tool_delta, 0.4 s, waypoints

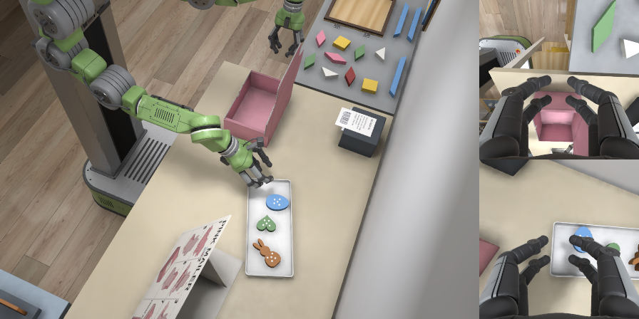R 97 1108 650, 64 76 -6, 3 -10 -99, 32, tips 19 -24 147, 18 24 146, -18 23 147, -18 -24 147. L 176 1069 1117, -8 98 -19, 93 0 -38, 24, tips 18 20 146, 18 -20 147, -18 -20 147, -18 19 147. Base. Camera 1179, 2 85 53, 100 -2 0

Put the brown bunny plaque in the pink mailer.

R514634483469497547514t500493500i500507500m500508500r500493500 L500500500500500500501t500500500i500500500m500499500r500500500 B500500500
